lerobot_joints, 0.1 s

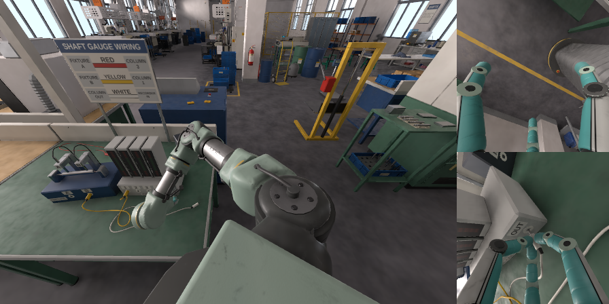R joints 81 31 -123 111 76 -120 5, 509 -286 49, 50 -56 -66, -45 49 -75, 6, tips 0 -8 144, 13 4 145, -11 4 146. L joints 125 65 -103 113 -115 127 -87, 399 356 359, 0 0 -100, 0 -100 0, 142, tips 0 82 147, 71 -41 147, -71 -41 147. Torso joints 458. Base. Head -60 40. Camera 69 -72 653, 38 -66 -64, -87 -50 0
{"right_j1.pos": 80.5, "right_j2.pos": 31.4, "right_j3.pos": -123.4, "right_j4.pos": 111.4, "right_j5.pos": 75.7, "right_j6.pos": -120.0, "right_j7.pos": 5.4, "right_grip.pos": 4, "right_thumb_x.pos": 0.0, "right_thumb_y.pos": -8.2, "right_thumb_z.pos": 144.2, "right_index_x.pos": 12.7, "right_index_y.pos": 4.0, "right_index_z.pos": 145.4, "right_middle_x.pos": -10.9, "right_middle_y.pos": 4.2, "right_middle_z.pos": 145.7, "left_j1.pos": 125.0, "left_j2.pos": 65.1, "left_j3.pos": -103.2, "left_j4.pos": 112.5, "left_j5.pos": -114.6, "left_j6.pos": 127.0, "left_j7.pos": -87.2, "left_grip.pos": 100, "left_thumb_x.pos": 0.0, "left_thumb_y.pos": 82.0, "left_thumb_z.pos": 146.6, "left_index_x.pos": 71.1, "left_index_y.pos": -41.0, "left_index_z.pos": 146.5, "left_middle_x.pos": -71.1, "left_middle_y.pos": -41.0, "left_middle_z.pos": 146.5, "t1.pos": 457.6, "forward.pos": 0.0, "left.pos": 0.0, "turn_left.pos": 0.0, "pan.pos": -59.9, "tilt.pos": 40.0}

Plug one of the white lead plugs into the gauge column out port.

{"right_j1.pos": 80.6, "right_j2.pos": 32.0, "right_j3.pos": -123.3, "right_j4.pos": 111.0, "right_j5.pos": 74.9, "right_j6.pos": -119.2, "right_j7.pos": 4.2, "right_grip.pos": 0, "right_thumb_x.pos": 0.0, "right_thumb_y.pos": -7.7, "right_thumb_z.pos": 143.9, "right_index_x.pos": 6.3, "right_index_y.pos": 3.5, "right_index_z.pos": 142.9, "right_middle_x.pos": -5.0, "right_middle_y.pos": 3.2, "right_middle_z.pos": 143.2, "left_j1.pos": 125.0, "left_j2.pos": 65.1, "left_j3.pos": -103.2, "left_j4.pos": 112.5, "left_j5.pos": -114.6, "left_j6.pos": 127.0, "left_j7.pos": -87.2, "left_grip.pos": 100, "left_thumb_x.pos": 0.0, "left_thumb_y.pos": 82.0, "left_thumb_z.pos": 146.6, "left_index_x.pos": 71.1, "left_index_y.pos": -41.1, "left_index_z.pos": 146.5, "left_middle_x.pos": -71.1, "left_middle_y.pos": -41.0, "left_middle_z.pos": 146.5, "t1.pos": 457.6, "forward.pos": -0.2, "left.pos": 0.0, "turn_left.pos": 0.0, "pan.pos": -59.9, "tilt.pos": 40.0}
